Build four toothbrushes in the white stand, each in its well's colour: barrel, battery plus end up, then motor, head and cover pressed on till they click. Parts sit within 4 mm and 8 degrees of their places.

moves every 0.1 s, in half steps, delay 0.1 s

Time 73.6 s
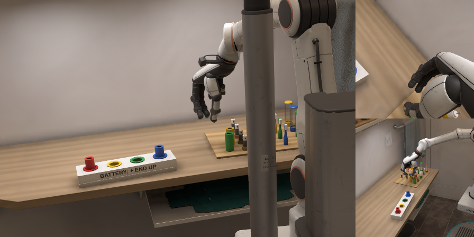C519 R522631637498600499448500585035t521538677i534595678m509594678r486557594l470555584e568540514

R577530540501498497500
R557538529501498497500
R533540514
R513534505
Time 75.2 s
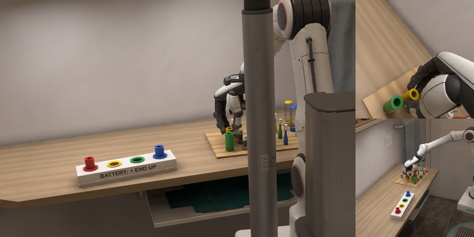C519 R535649644500600500447500585023t522544677i534587678m509589678r486557594l470555584e569543525

Rt500499500i500499499m500496500
Rm500496500
Rm500499500
Rt500508499i499496500r500500499
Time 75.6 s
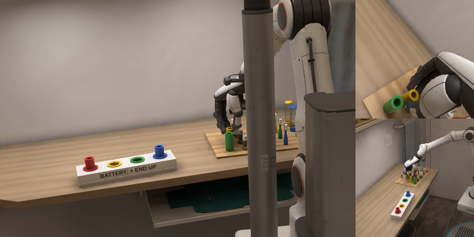C519 R535648644500600500447500585022t521542677i534586678m509585678r486557594l470555584e569543524

Rt501512497i499494499m500499499r500500496l500501497
R502496499t501510498m500498499l501501496
R502480499t501509498i499494498m500496498r500500496
R499458498i499493498r500500496l501501496
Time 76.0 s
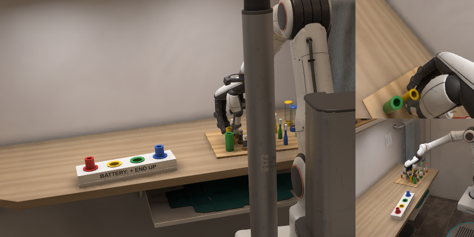C519 R535648644500600500447500585019t521545677i534585678m509586678r486557590l470556581e569543524

R490434493t501510497r500500496
R478424486r500501496l500501497
R454426477t502511497r500501496l500501497
R433436469t502512497i498493498m500495498r499501496l500501497
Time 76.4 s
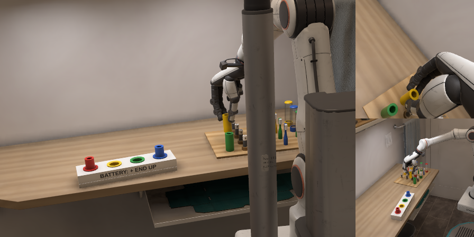C519 R532634642500600500447500585018t520545676i534585678m509586677r486557585l470558577e569542519

R417452461i498492498r499501496l500501497
R408466456l500501497
R403476454500498500500r500502498
R403484454
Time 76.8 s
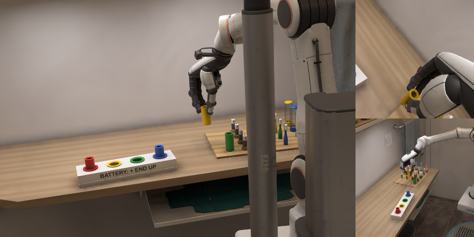C519 R512625634500600500447500585018t521545676i534585679m509585677r486558581l469559573e567540513

R404490453
R404496453t503512497r499502499
R404498453
R403500454
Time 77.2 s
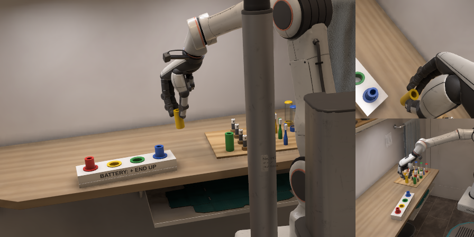C519 R491623624501600500447500585018t521545676i534585679m509585677r486560580l469559572e564540510

R403502454
R404504453
R404508453
R403510454
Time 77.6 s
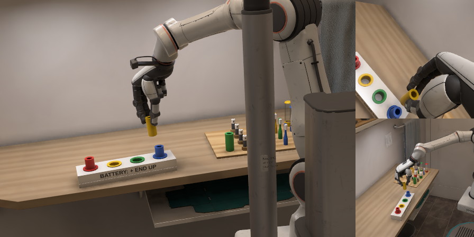C519 R466625612501600500447500585018t521545676i534585679m509585677r485561579l469559572e557541512

R406516457
R411524457
R424536462
R446542472
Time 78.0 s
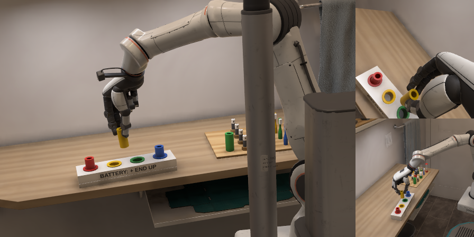C519 R448629604501600500447500585018t521545676i534585679m509585677r485561579l469559572e550543514

R471542484
R493536494
R502518499
R504504500500500500500
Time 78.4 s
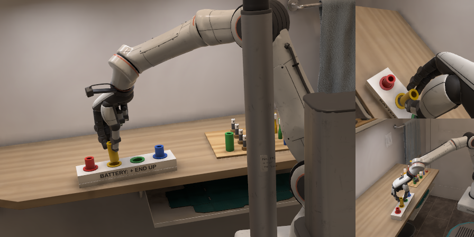C519 R442638601500600500446500584018t521545676i534585679m509585677r485561579l469559572e544546516

R504498498
hold
R502498499501500502500
R503502503500500509500
R506506504498500514500
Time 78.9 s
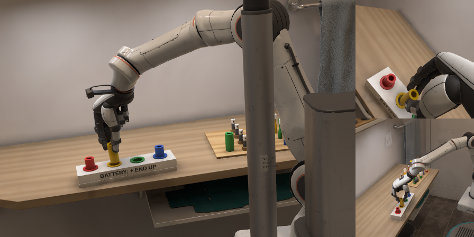C519 R442638601500600500446500584018t521545676i534585679m509585677r485561579l469559572e544546516

R505508502497500512500
R504512498
R501520497
R502528499
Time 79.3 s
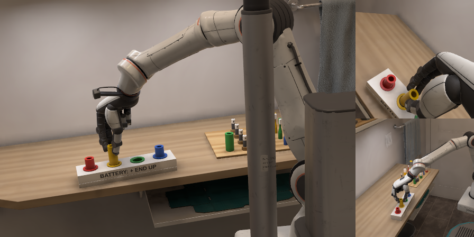C519 R442641602493600498446497584018t521545676i534585679m509585677r485561579l469559572e546545516

R502526499
R504522498
R504512498i499491497m499496499
R502504499
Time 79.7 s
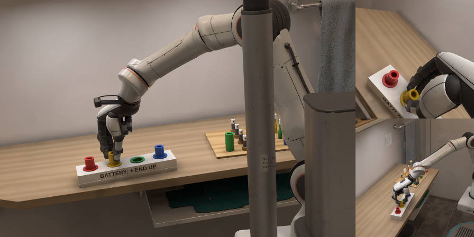C519 R442646602493600498446497584018t521545676i534585679m509585677r485561579l469559572e545546517

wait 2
R502498499t501506499i499496499m500499500
Rt500501500i499500500m501500500
Rt500499500i500501500m500501500
R502498499t500499500i500502500m500502500
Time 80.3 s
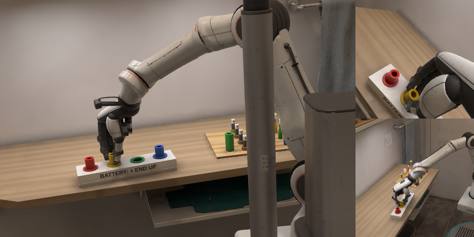C519 R442647602493600498446497584020t521544677i534585679m509585678r485561579l469559572e545546518

Rt500498500i500502500m500503500
R502494499t500501500i500499500m500499500
R502478499t500496500i500505500m500505500r500499501l500499501
R504462498t500495500i500508500m500507500r500498506l501498505
R512452501r500498505l500498504
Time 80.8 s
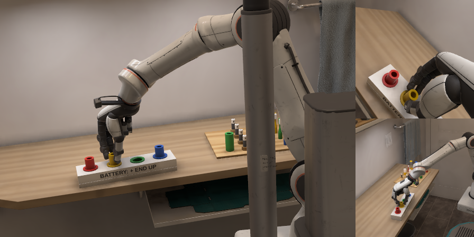C519 R442645602493600498447497584024t521542677i534587679m508587678r485561580l469559572e545546517

R525450506499502498500t500499500i500504499r500498509l501498508
R549450515499506498500l501499505
R572460523499508498500r500499506l501500504
R588472526501508497500l501500502
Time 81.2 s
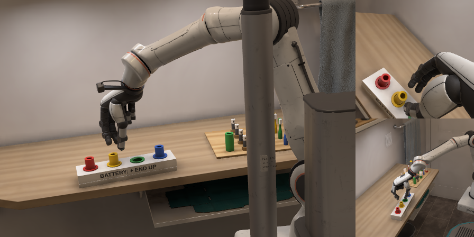C519 R448635604493600498448498586035t521538677i534595678m509594678r486557589l469556581e550543514

R595480530501510497500r500500503l501500502
R597486531499510498500l500500502
R597490531498510496500l500500502
R597492531500512496500
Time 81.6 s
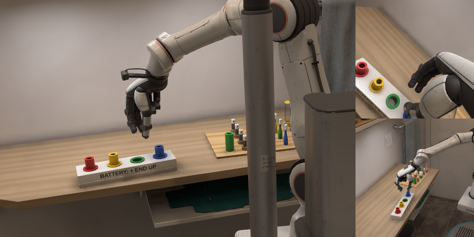C519 R467631610494600499454498589035t521538677i534595678m509594678r486557593l470556583e559541510

R599494530500512496500
R596496529500510496500
R597498531500510496500
R597500531500510496500
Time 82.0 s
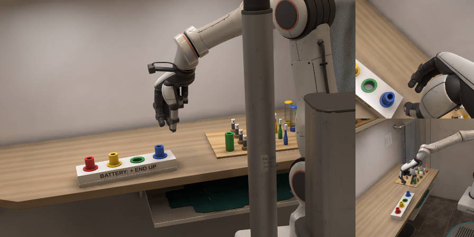C519 R491629618496600499463499593035t521538677i534595678m509594678r486557594l469556584e566539505

R597500531500512496500
R599504530500512496500
R597508531500510496500
R597512531500510496500
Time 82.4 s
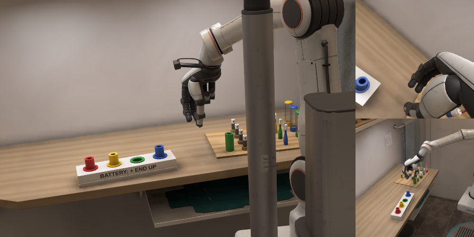C519 R512630625497600499470500596035t521538677i534595678m509594678r486557594l469556584e569539504

R592520529502510495500
R577532525503510497500
R558540518501508497500
R535540509
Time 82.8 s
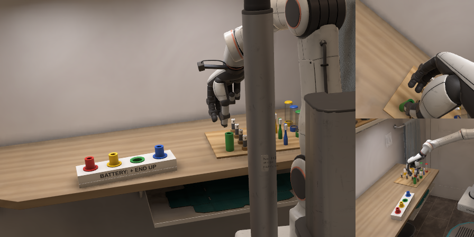C519 R529635630499600500477500597035t521538677i534595678m509594678r486557594l469556584e570539505

R512534503
R503518501
hold
R501498497
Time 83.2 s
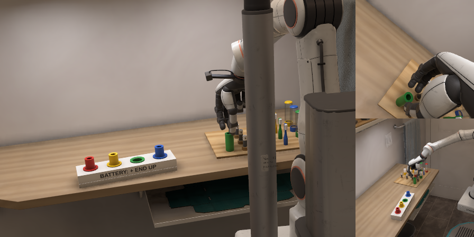C519 R533642632499600500478500598035t521538677i534595678m509594678r486557594l469556584e569539508

hold
R501500497
R501514497
R501526497t500504500i499498500m500497500
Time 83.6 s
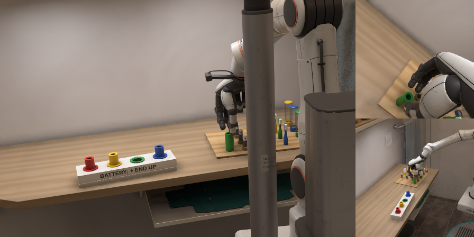C519 R533642632500600500478500598035t521538677i534595678m509594678r486557594l469556584e569539508

R501530497t500506500i499496500m500495500
R501524497t500506500i500496500m500495500
R501514497t500505500i500496500m500495500
R502504499t500505500i500496500m500495500
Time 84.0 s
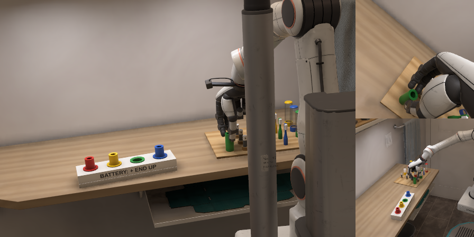C519 R533648632500600500478500598025t521544677i533591678m509590678r486557594l469556584e569540510

Rt500502500i500496500m500495500
Rt500500499i500496500m500500499
Rt500505499i500500499m500498499
Rt501510497i500499499m500497498r500500498l501500498
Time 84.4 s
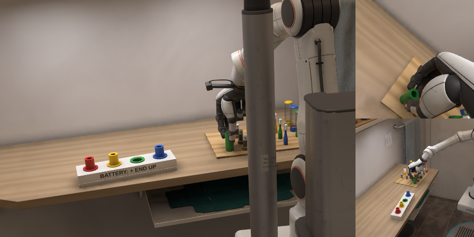C519 R533649632500600500478500598021t521544677i534587678m509587678r486557594l469556584e569540510

Rt501514497i499497499m500494498r500500496l501501496
Rt501510497m500495498r500500496
R502494499r500500496l501501496
R502480499t500508498m500494498r500500496l501501497
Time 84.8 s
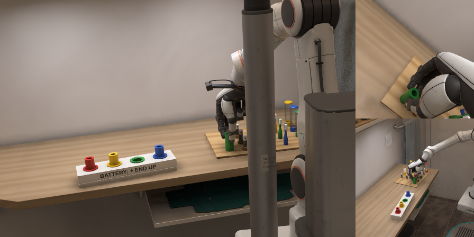C519 R533649632500600500478500598019t522548677i534589678m509587678r486557590l470557581e569540510

R499462498r500501496l501501497
R489448494500498500500r500501496l500501497
R471444489500496500500
R444448479500492500500r500501496l500501497
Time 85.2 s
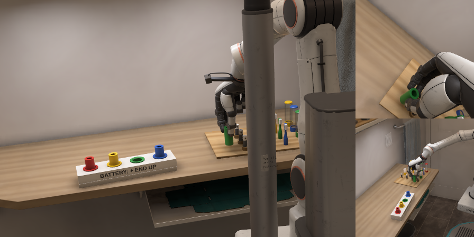C519 R532642631500600500478500597019t522547677i533588678m509587678r486558585l470558577e569539507

R422456472500490500500
R409466468500488500500t500510497r500501497l500501497
R406474466500486500500t500512497i499496499r499502498
R403480465498486501500t500513497i499495499m500494498r499502498
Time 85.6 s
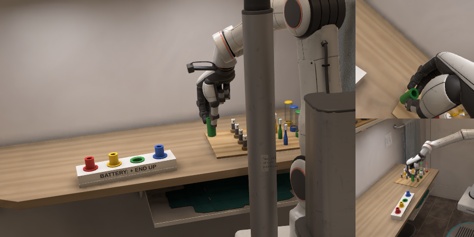C519 R516632626500600500471500596019t522547677i533588678m509587678r486559581l469559574e569539504

R400482464499486503500
R401486465499486503500m500493497r500501499
R400490464499486503500
R403494465499486503500
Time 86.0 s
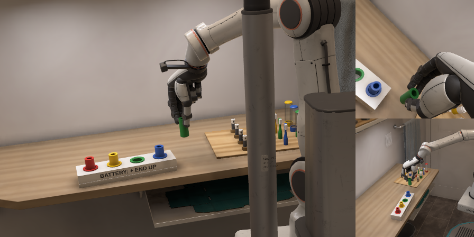C519 R495628618501600500461500592018t522548677i533588678m509587678r486560580l469560572e566539505

R403496465501486502500
R403504465500486500500
R406512466499486503500
R427524474499490503500
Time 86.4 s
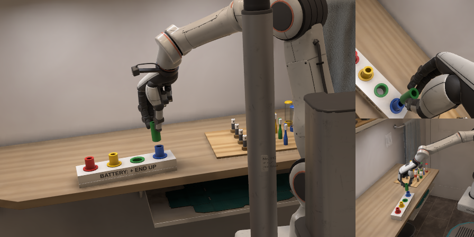C519 R473628611502600501452500588018t522548677i533588678m509587678r486561580l469560572e560540509

R450534481499492503500
R474540490
R494534496
R504520498
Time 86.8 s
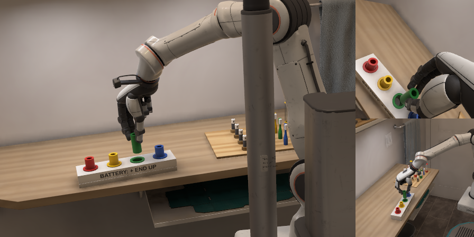C519 R460635606501600500447501584018t522548677i533588678m509587678r486561580l469560572e554542513

Rt499508497i500496498m500495498
hold
R502498499
R502500499t500509498
